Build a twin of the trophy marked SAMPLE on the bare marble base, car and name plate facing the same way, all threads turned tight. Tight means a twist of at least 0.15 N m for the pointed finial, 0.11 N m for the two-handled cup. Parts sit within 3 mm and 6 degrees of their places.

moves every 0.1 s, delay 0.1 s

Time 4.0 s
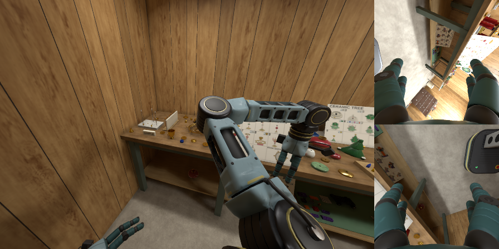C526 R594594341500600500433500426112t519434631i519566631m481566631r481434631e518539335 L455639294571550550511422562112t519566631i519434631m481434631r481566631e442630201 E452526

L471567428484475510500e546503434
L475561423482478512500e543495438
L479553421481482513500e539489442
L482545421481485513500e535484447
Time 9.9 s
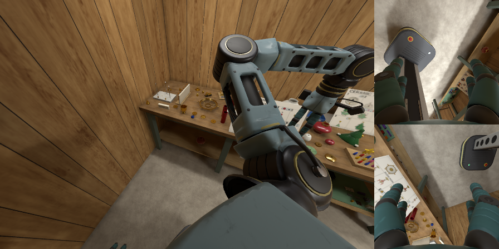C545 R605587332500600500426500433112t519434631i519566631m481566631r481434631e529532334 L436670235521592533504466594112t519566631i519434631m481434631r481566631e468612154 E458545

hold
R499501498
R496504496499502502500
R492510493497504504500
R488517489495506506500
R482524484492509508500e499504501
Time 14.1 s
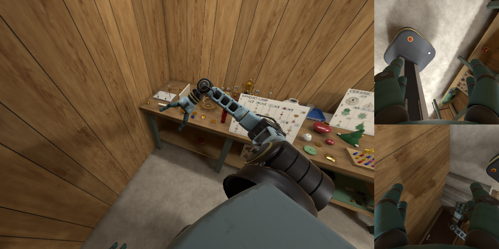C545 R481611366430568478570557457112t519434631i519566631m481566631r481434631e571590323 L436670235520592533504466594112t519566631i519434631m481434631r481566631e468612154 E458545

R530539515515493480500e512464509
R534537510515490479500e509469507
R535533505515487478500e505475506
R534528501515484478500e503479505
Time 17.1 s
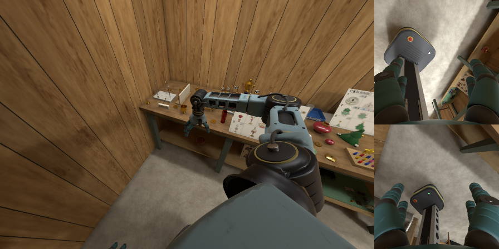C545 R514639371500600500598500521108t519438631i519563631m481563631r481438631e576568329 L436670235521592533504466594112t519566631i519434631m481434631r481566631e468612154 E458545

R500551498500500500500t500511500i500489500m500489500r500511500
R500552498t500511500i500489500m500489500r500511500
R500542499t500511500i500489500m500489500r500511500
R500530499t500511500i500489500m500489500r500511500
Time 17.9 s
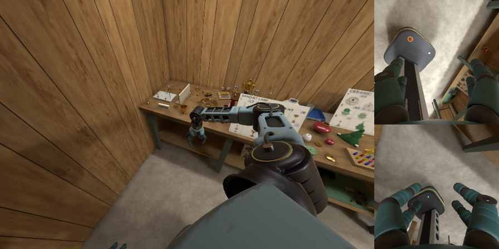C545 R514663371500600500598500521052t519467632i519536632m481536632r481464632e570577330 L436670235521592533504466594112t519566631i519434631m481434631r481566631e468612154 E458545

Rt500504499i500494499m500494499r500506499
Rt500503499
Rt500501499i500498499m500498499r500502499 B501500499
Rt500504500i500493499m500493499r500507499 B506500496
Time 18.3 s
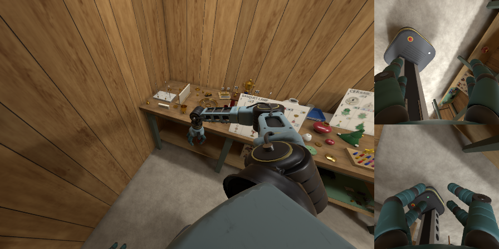C545 R513663371500600500598500521036t519474631i519526631m481526631r481473631e570577330 L436670235521592533504466594112t519566631i519434631m481434631r481566631e468612154 E458545

Rt500507498i500488497m500488497r500512497 B513501492
Rt500509498i500486496m500486496r500514496 B520502488
Rt500497501i500504501m500504501r500496501 B526502484
B532502480
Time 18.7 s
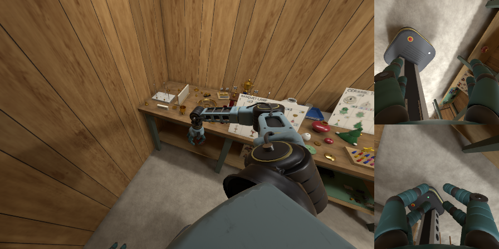C545 R513662371500600500598500521019t519481629i519516629m481516629r481484629e569577331 L436670235520592533504465594112t519566631i519434631m481434631r481566631e467612155 E458545

B538502476
B544502472
B549502469
B553503467
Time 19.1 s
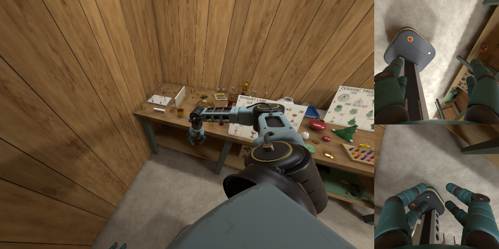C545 R513662371500600500598500521032t519475631i519524631m481524631r481476631e570577331 L436670235520592533504465594112t519566631i519434631m481434631r481566631e468612155 E458545

B557503464
B561503462
B564503460
B566503459
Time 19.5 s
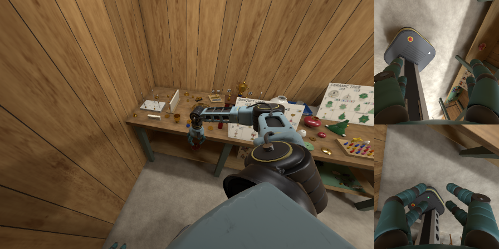C545 R513663371500600500598500521033t519475631i519525631m481525631r481475631e570577331 L436670235521592533504465594112t519566631i519434631m481434631r481566631e468612155 E458545

B567502458
B568502458
B568503457
B567503458
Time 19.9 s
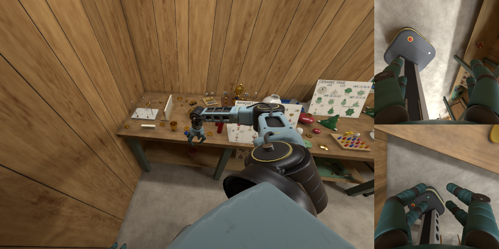C545 R514663371500600500598500521033t519475631i519525631m481525631r481475631e571577330 L436670235521592533504466594112t519566631i519434631m481434631r481566631e469612154 E458545

B565503459
B563502460
B560502462
B557503464
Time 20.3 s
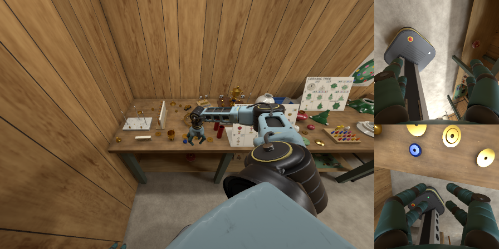C545 R514663371500600500598500521033t519475631i519525631m481525631r481475631e571577330 L436670235521592533504466594112t519566631i519434631m481434631r481566631e469612154 E458545

B553503467
B549503470
B543502473
B538502476
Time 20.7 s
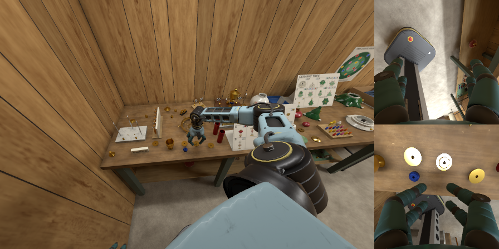C545 R514663371500600500598500521033t519475631i519525631m481525631r481475631e571577330 L436670235521592533504466594112t519566631i519434631m481434631r481566631e469612154 E458545

B532502480
B526502484
B519501488
B512501492
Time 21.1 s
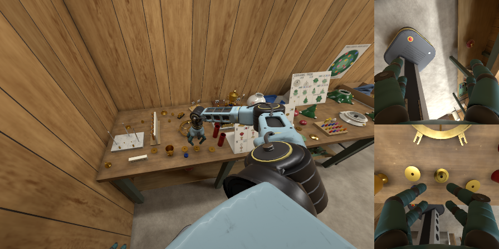C545 R514663371500600500598500521033t519475631i519525631m481525631r481475631e571577329 L436670234521592533504466594112t519566631i519434631m481434631r481566631e469612153 E458545

R501499498
hold
hold
hold
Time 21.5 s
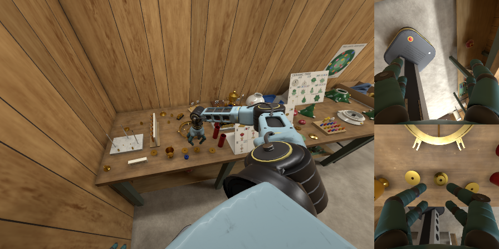C545 R514663371500600500598500521033t519475631i519525631m481525631r481475631e571577330 L436670234521592533504466594112t519566631i519434631m481434631r481566631e469612154 E458545

hold
R501506500
R504514499
R508527498500501500500
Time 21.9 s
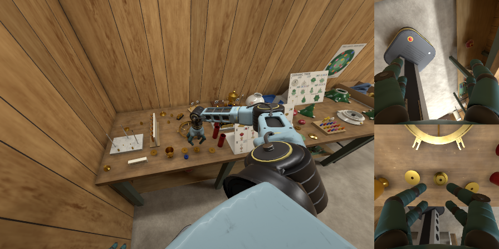C545 R514663371500600500598500521033t519475631i519525631m481525631r481475631e570577330 L436670235521592533504466594112t519566631i519434631m481434631r481566631e468612154 E458545

R511536498
R510536499
R509528499501501500500
R505516499
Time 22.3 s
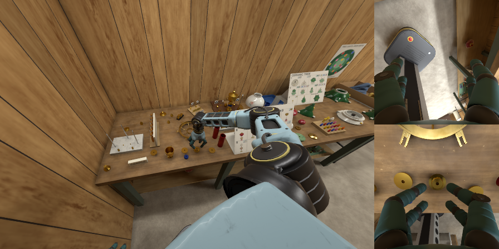C545 R517674371500600499598500520033t519475631i519525631m481525631r481475631e568581330 L436670235520592533504466594112t519566631i519434631m481434631r481566631e468612154 E458545

hold
hold
hold
hold
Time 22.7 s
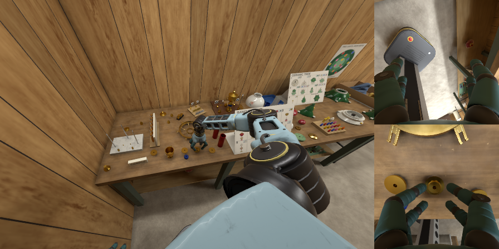C545 R518678371500600500598500519033t519475631i519525631m481525631r481475631e568583329 L436670235521592533504466594112t519566631i519434631m481434631r481566631e468612154 E458545

R497505500
R496511501
R495516501
R497516501
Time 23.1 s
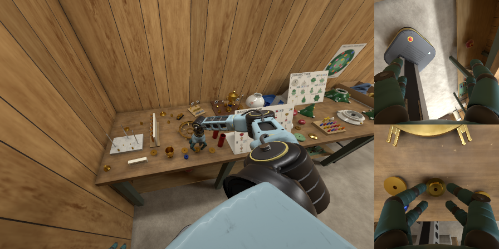C545 R517680372500600500598500519033t519475631i519525631m481525631r481475631e566584329 L436670235521592533504466594112t519566631i519434631m481434631r481566631e468612154 E458545

R498511500
hold
hold
hold
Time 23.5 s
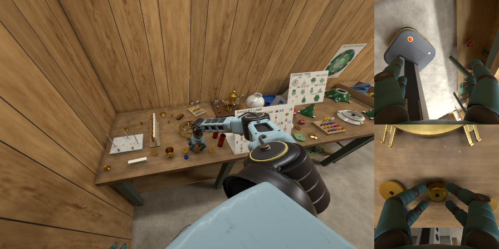C545 R516684372500600500598500519033t519475631i519525631m481525631r481475631e564587329 L436670235521592533504466594112t519566631i519434631m481434631r481566631e468612154 E458545

hold
R500501499
R500503499
R501505498
R501506498
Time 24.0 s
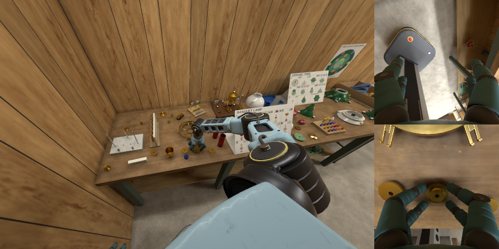C545 R516685372500600500598500519033t519475631i519525631m481525631r481475631e563587329 L436670235521592533504466594112t519566631i519434631m481434631r481566631e468612154 E458545

R501506498
R500506499
R500499499
hold
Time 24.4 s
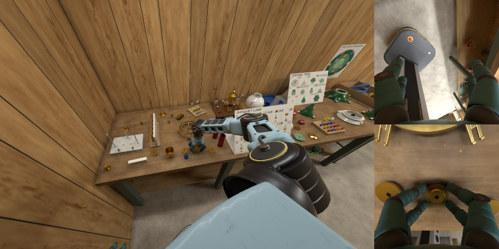C545 R516686372500600500598500519033t519475631i519525631m481525631r481475631e563588329 L436670235521592533504465594112t519566631i519434631m481434631r481566631e468612155 E458545

hold
hold
hold
Rt500499500
Rt500510500i500491500m500491500r500509500
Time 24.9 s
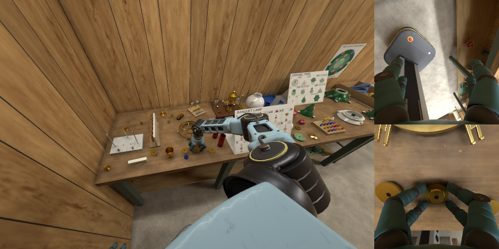C545 R517686372500600500598500519033t519475631i519525631m481525631r481475631e563587329 L436670235521592533504466594112t519566631i519434631m481434631r481566631e468612154 E458545

R500498499t500512500i500488500m500488500r500512500
Rt500512500i500488500m500488500r500512500
Rt500500499i500497499m500498499r500503499
Rt500507497i500489496m500489496r500511496
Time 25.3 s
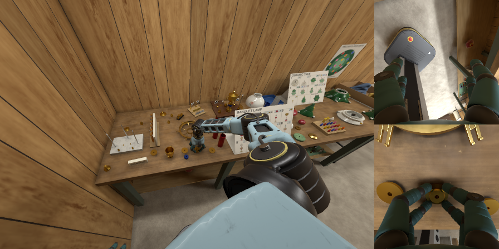C545 R516685372500600500598500519014t519485632i519516632m481516632r481484632e563587329 L436670235521592533504466594112t519566631i519434631m481434631r481566631e468612154 E458545

Rt500508497i500488496m500488496r500511496
Ri500487496m500487496r500513496
Rt500509497i500486495m500486495r500514495
Rt500510496i500485494m500485494r500515494
R500497499t500511496i500484493m500483493r500517493
R500491499i500483493m500482493r500518493
R501478500
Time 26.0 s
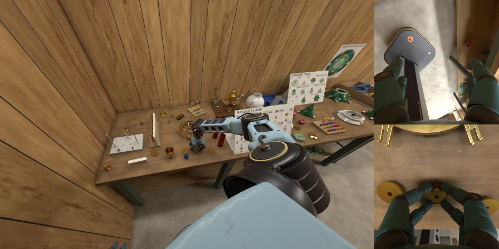C545 R516685372500600500598500519013t519486631i519515631m481516631r481484631e563587329 L436670235521592533504466594112t519566631i519434631m481434631r481566631e468612154 E458545

R502464501500501500500
R504451502500502500500
R506443504500503500500
R508439506499504500500
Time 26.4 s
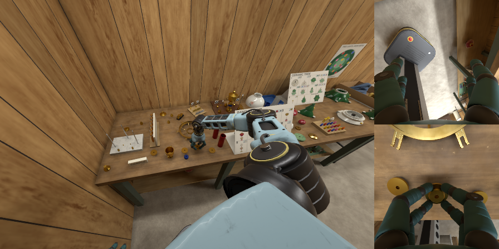C545 R517675372500600500598500518012t520487631i519515631m481515631r481484631e568582329 L436670235521592533504466594112t519566631i519434631m481434631r481566631e468612154 E458545

R509438507499505500500
R509438507499505500500
R509438507499505500500
R509441506499504500500
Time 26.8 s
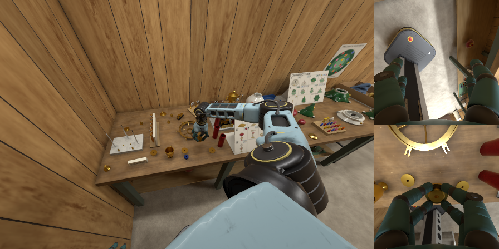C545 R520655375500600501599500513012t520487631i519515631m481515631r481485631e575573329 L436670235521592533504466594112t519566631i519434631m481434631r481566631e468612154 E458545

R508445505499504500500
R506457504500503500500
R505470502500503499500
R502482501
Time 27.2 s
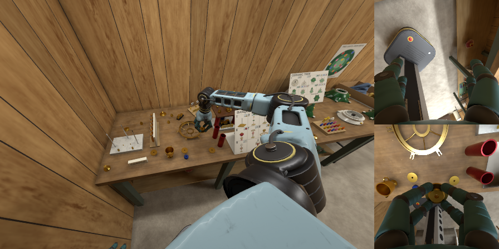C545 R522637377500600500600500509012t520487631i519515631m481515631r481484631e579566327 L436670235521592533504466594112t519566631i519434631m481434631r481566631e468612154 E458545

hold
hold
hold
R500499499
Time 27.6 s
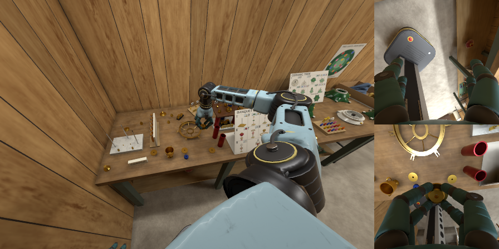C545 R523633377500600500600500507012t520487631i519515631m481515631r481484631e579565327 L436670235521592533504466594112t519566631i519434631m481434631r481566631e468612154 E458545

B501499504
B503497514
B506494526
B509491538
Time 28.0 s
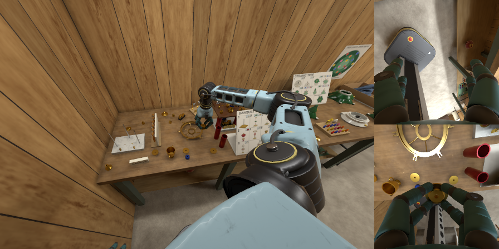C545 R523633378500600500600500507012t520487631i519515631m481515631r481484631e580565327 L436670235520592533504465594112t519566631i519434631m481434631r481566631e467612155 E458545

B512489549
B515487559
B517485566
B518484573
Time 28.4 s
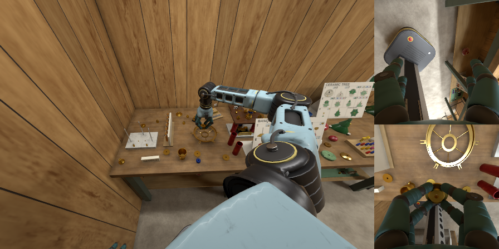C545 R523633378500600500600500507012t520487631i519515631m481515631r481484631e582565325 L436670235520592533504465594112t519566631i519434631m481434631r481566631e466612154 E458545

B519484578
B520483581
B520482581
B520482581
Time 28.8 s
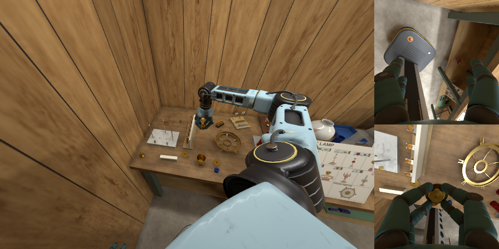C545 R523633378500600500600500507012t520487631i519515631m481515631r481484631e582565324 L436670235521592533504465594112t519566631i519434631m481434631r481566631e466612154 E458545

B519483578
B518484573
B517486566
B515487559
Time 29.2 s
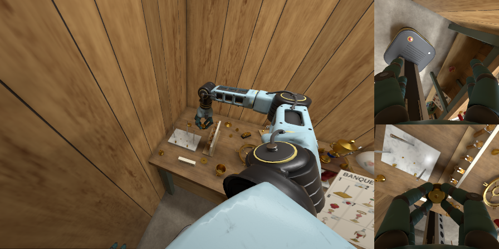C545 R523633377500600500600500507012t520487631i519515631m481515631r481484631e582565324 L436670235521592533504466594112t519566631i519434631m481434631r481566631e467612154 E458545

B512489549
B509492538
B506494527
B503497515
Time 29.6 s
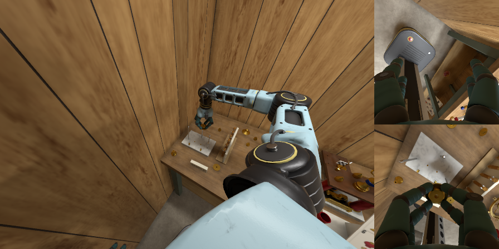C545 R523633377500600500600500507012t520487631i519515631m481515631r481484631e581565325 L436670234521592533504466594112t519566631i519434631m481434631r481566631e468612153 E458545

hold
hold
hold
hold
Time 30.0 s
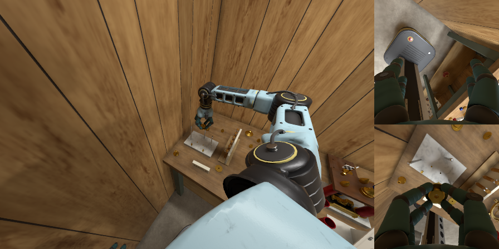C545 R523633378500600500600500507012t520487631i519515631m481515631r481484631e579565327 L436670235521592533504465594112t519566631i519434631m481434631r481566631e468612154 E458545

hold
R503500501500502500500
R507501503500504500500
R515503508500507500500
